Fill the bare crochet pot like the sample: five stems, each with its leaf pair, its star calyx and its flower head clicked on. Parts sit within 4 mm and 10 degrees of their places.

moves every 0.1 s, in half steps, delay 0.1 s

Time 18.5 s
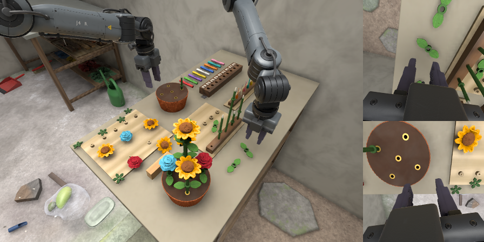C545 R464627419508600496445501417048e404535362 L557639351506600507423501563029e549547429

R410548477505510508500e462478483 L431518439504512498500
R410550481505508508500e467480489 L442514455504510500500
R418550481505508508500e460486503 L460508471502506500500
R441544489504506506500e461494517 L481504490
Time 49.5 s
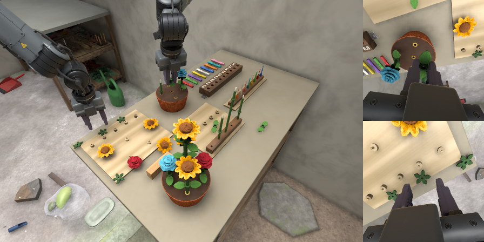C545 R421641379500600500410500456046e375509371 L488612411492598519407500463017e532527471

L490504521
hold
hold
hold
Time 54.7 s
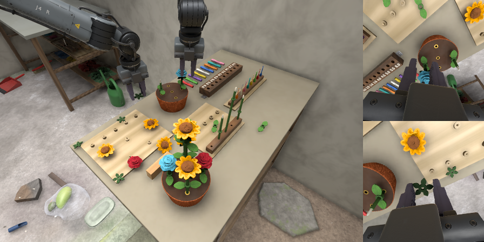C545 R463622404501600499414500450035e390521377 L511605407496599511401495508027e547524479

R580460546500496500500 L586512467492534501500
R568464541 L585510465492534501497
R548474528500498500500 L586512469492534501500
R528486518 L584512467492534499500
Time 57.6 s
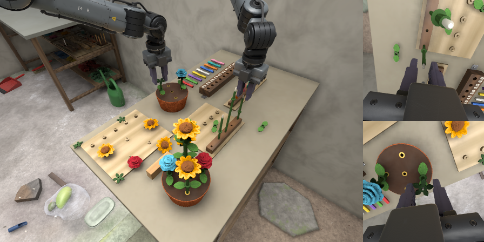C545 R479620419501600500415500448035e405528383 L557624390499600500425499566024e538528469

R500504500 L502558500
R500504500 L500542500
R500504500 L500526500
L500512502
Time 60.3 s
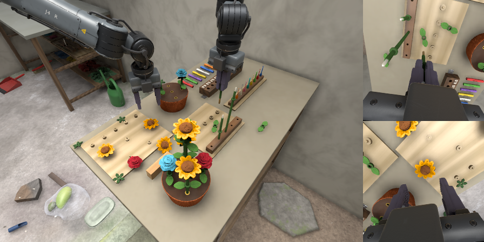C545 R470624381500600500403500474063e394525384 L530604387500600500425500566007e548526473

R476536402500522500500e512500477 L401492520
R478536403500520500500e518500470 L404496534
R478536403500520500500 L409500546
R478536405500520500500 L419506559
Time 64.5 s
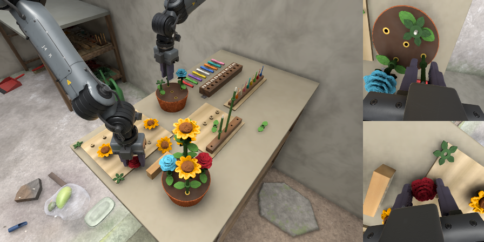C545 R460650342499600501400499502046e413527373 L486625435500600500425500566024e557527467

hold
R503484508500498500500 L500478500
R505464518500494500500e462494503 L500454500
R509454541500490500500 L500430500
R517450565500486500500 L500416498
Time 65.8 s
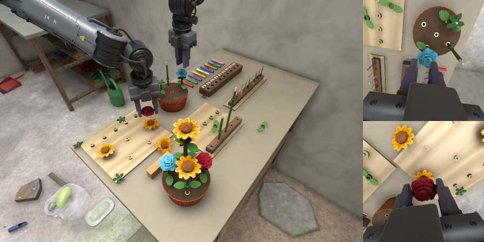C545 R472623387499600500405499468046e395525384 L510608422500600500425500566027e573520474

R525464586500480500500 L589534455
R525464586500480500500 L589534455
R523466584500482500500e518506501 L589534455
R521468581500482500500 L589536457
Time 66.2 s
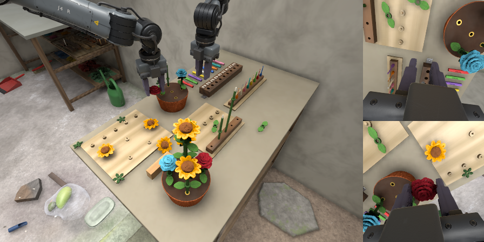C545 R477616404499600500410499456046e397526386 L527615414500600500425500566027e566517484

R517474559500486500500 L587536455500498500503
R511482541500492500500 L585536457
R506492520 L585536455
R502498506 L587536455
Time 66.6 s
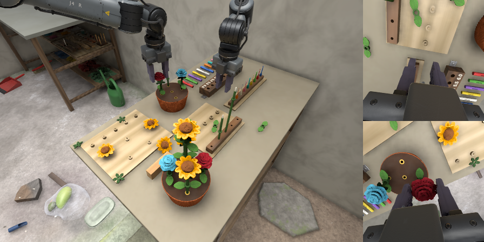C545 R480612414499600499414499449046e400527386 L548624403500600500425500566030e560521480

L585538455
L583538457
L585538457
L585540457
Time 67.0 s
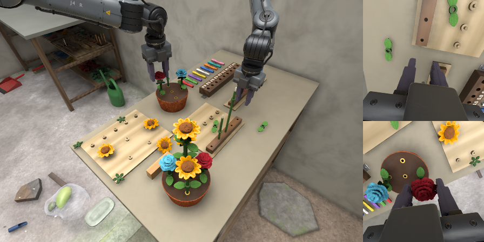C545 R480612414500600499414499450046e400528386 L567633394500600500425500566030e563526468

L581540457
L575540462
L558534471
L535526483
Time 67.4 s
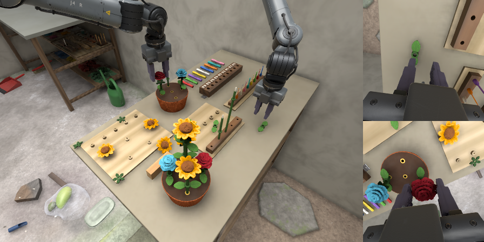C545 R480612414500600499414499450046e400528386 L581640387500600500425500566030e568528453

L513516493
hold
hold
hold
R500492506
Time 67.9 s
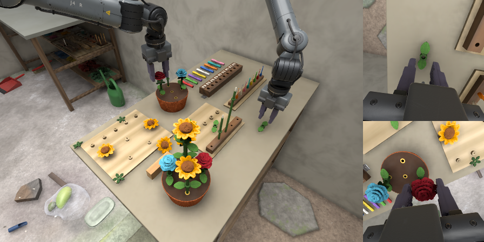C545 R480612414500600499414499450046e400528386 L583642386500600500425500566030e569528450

R501486514
R500502524
R498522528
R499528518 L502500500
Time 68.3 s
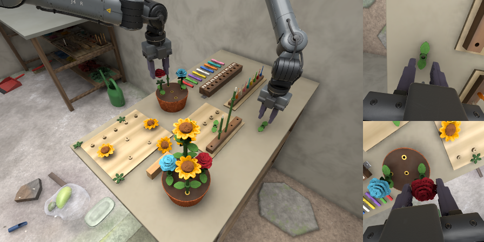C545 R480612418499600499414499450046e402528386 L583642386500600500425500566030e569528450

R499524508
R500518502
R500516500
R498516500
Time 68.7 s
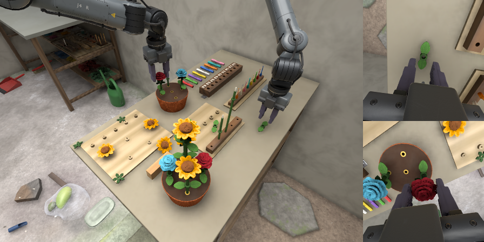C545 R480616420500600499414499450046e404528385 L583642386500600500425500566030e569528450

R496518498
hold
hold
hold
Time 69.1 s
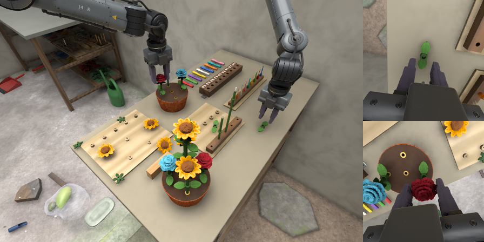C545 R480618419500600500414500450046e404528385 L583642386500600500425500566030e569528450

L500514500
R498504500 L500528502
L498538500
L498540500
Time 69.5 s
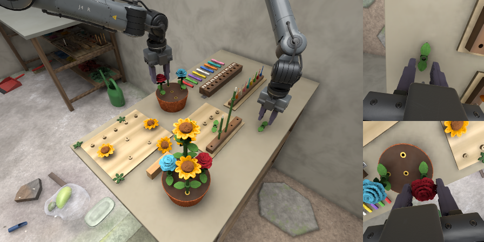C545 R480618420500600499414499450046e405529385 L583648386500600500425500566030e568528446

R498502498 L500532500
L500522502
R498502500 L500510500
hold
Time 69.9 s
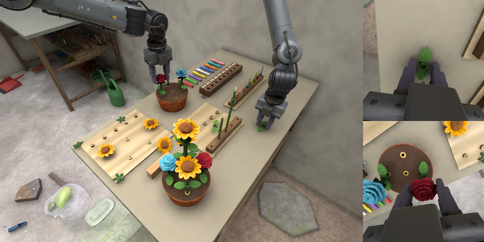C545 R480618419500600500414499450046e404528385 L583653386500600500424500566030e568529441

L500500500
R498502500500498500518 L500500500500500500482
L500500500
hold
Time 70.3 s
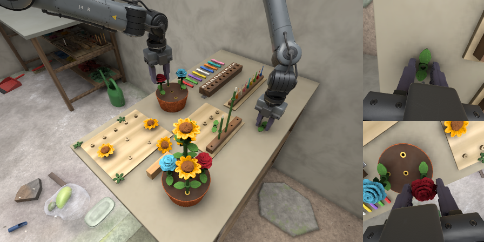C545 R480618419500600499414500449052e404528385 L583653386500600500425500566030e568529441

hold
hold
hold
hold
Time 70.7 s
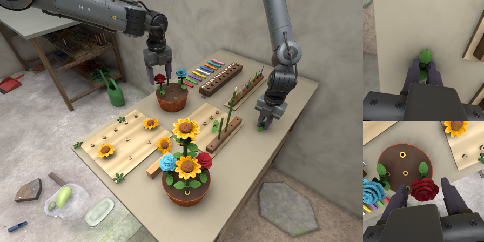C545 R479618419500600499414499449064e405528385 L583653386500600500425500566017e568529441

hold
L500500500500500500494
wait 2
R500478500 L490482503500502500500
R498454498500502500497 L477462510500504500500
R490438497500504500500 L454450524500506500500
R479436490500506500500 L432444532500510500500
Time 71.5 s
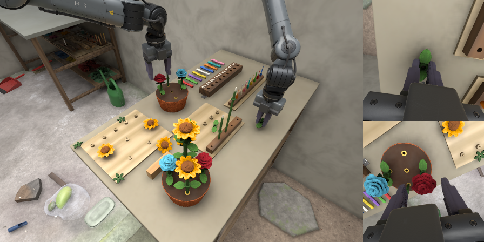C545 R479609419500600500413500450064e400527386 L578646388500600500426500568017e567528451

R452466476500510500494 L419444537500512500500
R429502464500514500492e441470471 L415446537500512500500e480488576
R420532458500516500500 L413450537500512502500
R420550458500516500496 L411452537500512502500
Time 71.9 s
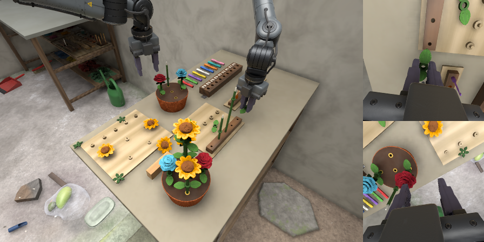C545 R463609411500600500408500460049e387521381 L557632397500600500434500575017e563526468

R422558460500516500500 L413454539500512500500
R423562462500514500500 L411454539500512500500
R427566462500514500500 L411454541500514500500
R431570464500514500500e483484491 L411456541500514500500
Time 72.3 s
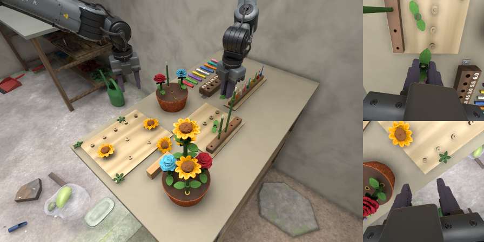C545 R446624402500600500404500471049e379515377 L537622406500600500442500581017e564521478

R437576469500514500500e496494494 L413458539500512500500
R448576472500512500497 L411458537500512500500
R466562483500508500500 L411458539500512500500
R483546491500506500500 L411458539500512500500
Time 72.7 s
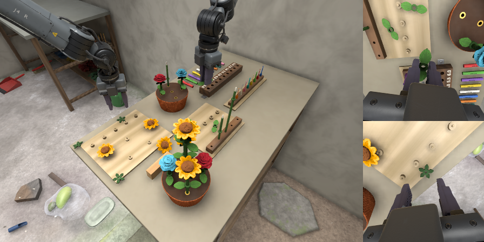C545 R436639397500600500402500479049e380515377 L517612415500600499449501586017e571519477

R494524497 L409458540500512502500
L409460540502514502500
R500500500 L409462542502514500500
R500500500 L413466539500512500500
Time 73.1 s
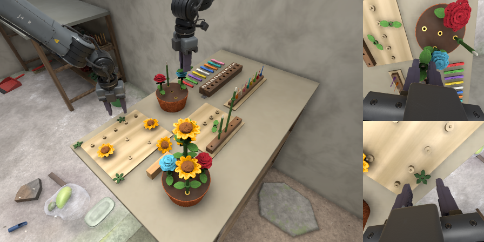C545 R436641397500600500402500479046e381517378 L497603423500600499458501591017e575523463

L432480532500510500500
L454494524502506500500
L477498514
L492500505500502502500
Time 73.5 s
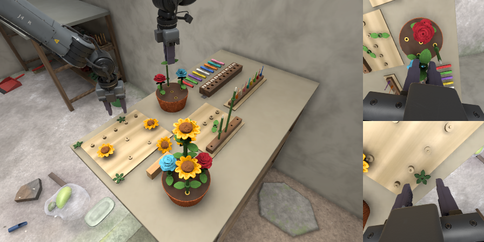C545 R436641397500600500402500479046e381517378 L489602427500600500461500592017e572527453

hold
hold
L495496514
L490496527
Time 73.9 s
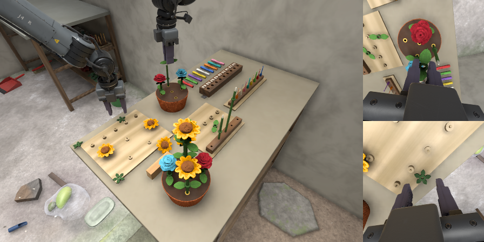C545 R436641397500600500402500479046e381517378 L489602428499600500462500592017e572526453

L487502533
L487510531
L492526521
L497538508502500500500
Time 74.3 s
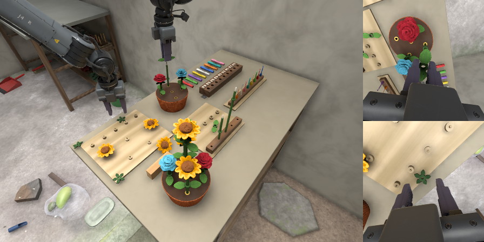C545 R436641397500600500402500479046e381517378 L486606434500600500462500592017e570527451

L498534504
L500524502
hold
L504508500
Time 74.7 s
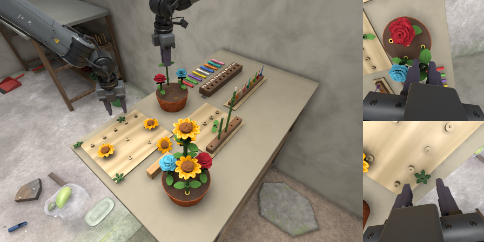C545 R436641397500600500402500479046e381517378 L486609435499600500462500592017e568527454

hold
L502508500
L502504500
L502488500
L502472498
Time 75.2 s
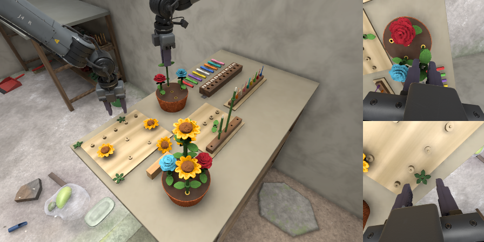C545 R436641397500600500402500479046e381517378 L486607435499600500462500592017e569527454

L505466488
L512472473
L515484467
L513494467
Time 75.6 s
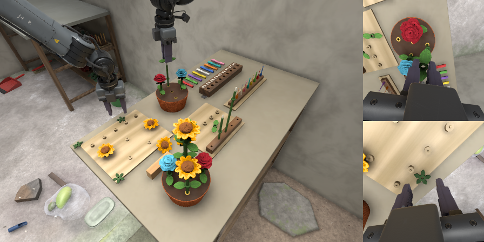C545 R436641397500600500402500479046e381517378 L488602430500600500462500592017e572527453

L506498479
L503500492
hold
hold
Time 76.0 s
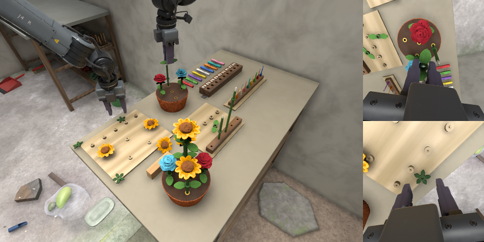C545 R436641397500600500402500479046e381517378 L489602427500600500462500592017e572526454

L493496513
L488494527
L487500533
L489510531
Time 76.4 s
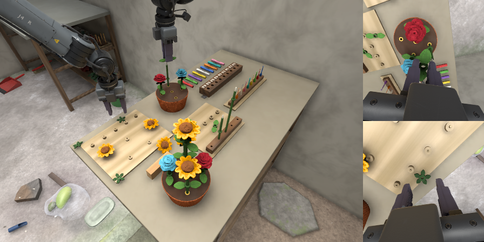C545 R436641397500600500402500479046e381517378 L487602433500600500462500592017e572527451

L492526519
L497540508
L500536504
L500524502
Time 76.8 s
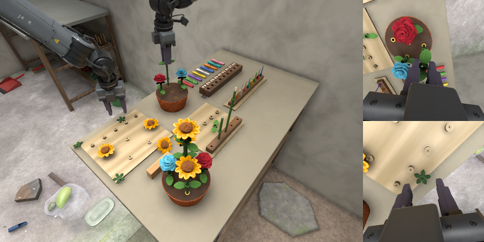C545 R436641397500600500402500479046e381517378 L486609435500600500462500592017e569527454

hold
hold
hold
hold
R500514500 L500514500
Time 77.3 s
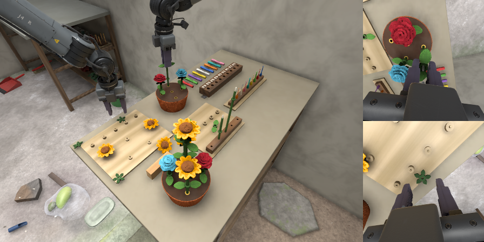C545 R436641397500600500402500479046e381517378 L486610435500600500462500592017e568527455

R500528502500500498500 L500530498
R502536504 L500536500
R500538502 L498538500
R502532498 L500538500
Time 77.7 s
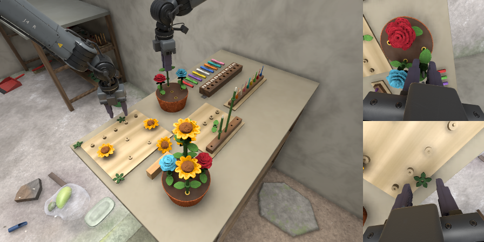C545 R436648398501600500402501479046e385520380 L486617434500600500462500592017e565528457

R500522498 L500536500
R500512500 L500532500
R500506500e508502495 L500524500
L500514500
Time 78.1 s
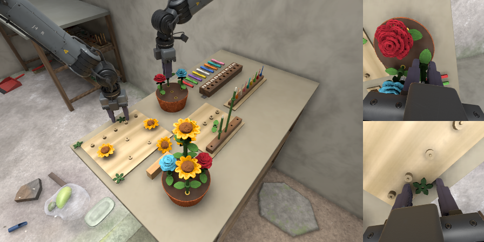C545 R436652398501600500402501479046e388521381 L486624435500600500462500592017e562528459

hold
hold
R498500502500500500484 L500498500500500500513
hold
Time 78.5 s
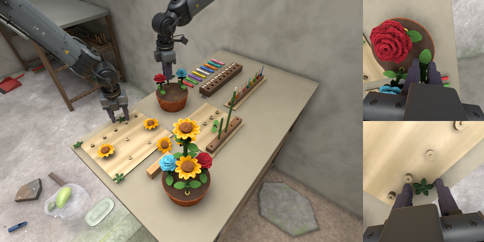C545 R436652397501600500402501479046e388521381 L486625434500600500462500592017e562528459

hold
hold
hold
hold
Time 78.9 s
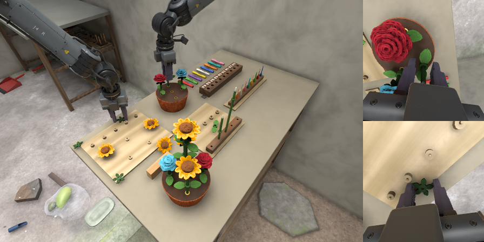C545 R436652398501600500402501479035e388521381 L486625434500600500462500592030e562528459

hold
R502500500500500500493
R502500500500500500504
R500500500
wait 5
L500478500
L500452500
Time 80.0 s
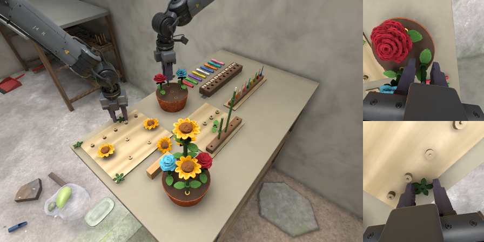C545 R436652398501600500402501479035e388521381 L486621434499600500462500592030e563528459

L502428500
R500496500 L500414500
R500480500 L502426500
R500460500500498500500 L505450494500502498500
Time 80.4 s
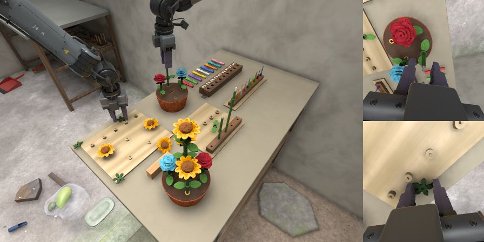C545 R436650398501600500402501479035e387521380 L486606434499600500462500592030e570527453

R504436502500496500500 L518474472500508496500
R515418507500494500500e460468479 L534490447500512494497
R527412516500492500500e468474481 L550500428500516494500
R538414523500490500500e481484488 L559506417500520494500
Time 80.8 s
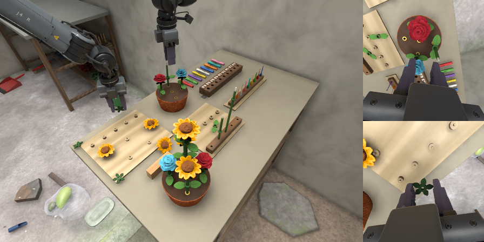C545 R440630400501600500403501474035e379514377 L495603421503600500472501596029e573526453

R549422532500488500500e496496494 L563510415499522492500
R557430535500488500500e510508501 L561510411497522492500
R566440541500488500500e525518508 L561512411497522492500
R572448544500488500500e535528515 L561512413499520490497
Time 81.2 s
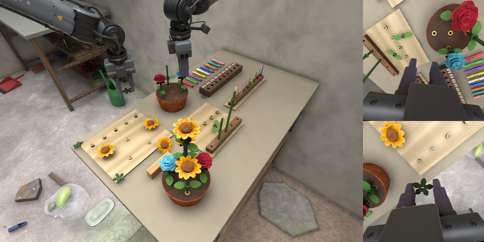C545 R452617407501600500406501466035e380515376 L507605405508600498487503599027e572526458

R574454548500488502500e544534520 L561512411501520490500
R576458548500488502500e550536526 L561512411501522492500
R578462548500486500500e555536534 L561512413499522492500
R578466550500486500500 L561514413499520492500
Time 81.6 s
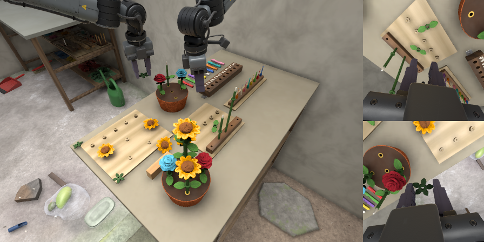C545 R470607419500600500410501456035e391523382 L523609383516599497506502600024e567528454

R578468548500488500500 L561512413501520492500
R572474544500488500500 L557510417501520492500
R555488534500490500500 L545508436502516494500
R534500521500494500500 L531506457502510496500
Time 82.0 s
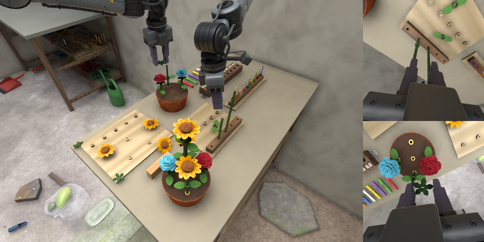C545 R484602427500600500414500449035e403529390 L533611368520598496518500598024e565530445

R515502511 L512502479500504498500
R504500504 L503500492
hold
hold
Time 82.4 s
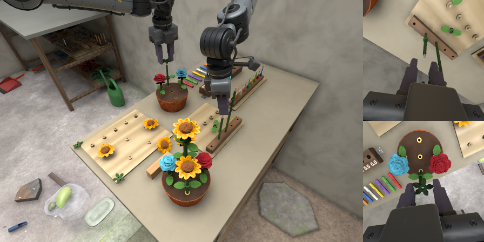C545 R485602429500600500414500448035e405530391 L535611365521598496520500598024e565530443

R499496516
R498494530
R498506528
R499524516
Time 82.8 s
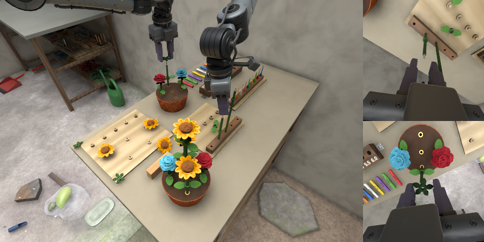C545 R485603434500600500414500448035e408530391 L535611365521598496520500598024e565530443

R499528508
R500524502
R500514500
hold
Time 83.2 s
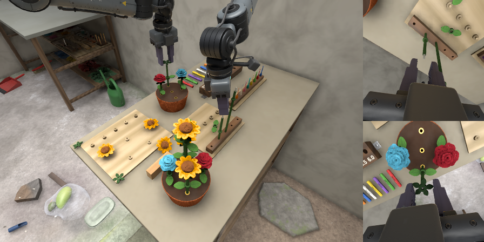C545 R485608434500600500414500448035e410531390 L535611365521598496520500598024e565530443

hold
R500502500 L500522500
R500504500 L500546500
R500504500 L500562500
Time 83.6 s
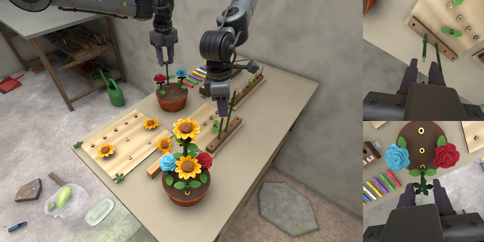C545 R485608434500600500414500448035e410531390 L535616365521598496520500598024e565530441

R500504500 L500568500e484504479
R502506500 L500554502
R500506500 L498532500
L502514498
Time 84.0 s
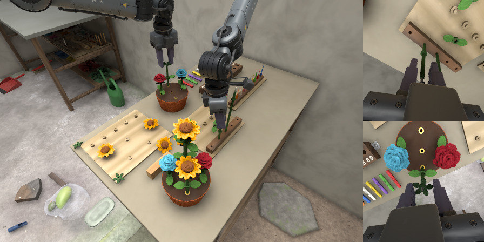C545 R485609435500600500414501448035e410531390 L535628365521598496520500598024e562530437

L500504500
hold
R500500500500500500511 L500500502500502500476
R500500500 L500500500
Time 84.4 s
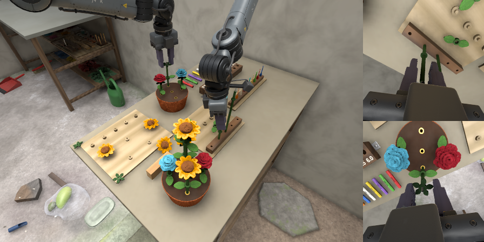C545 R485609434500600500414501448035e410531390 L535628365521598496520500598024e562530437

hold
hold
hold
hold
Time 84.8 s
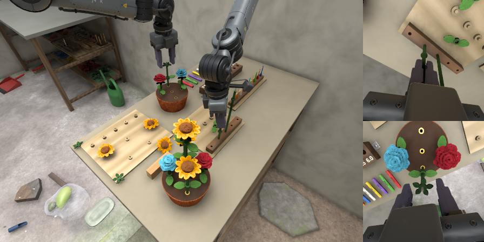C545 R485609434500600500414500448046e410531390 L535628365521598496521500598007e562530437

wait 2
R500478500
R498458496500502500504 L500496500
R484454477500508500500 L498480500
R470462456500512500508 L498464500
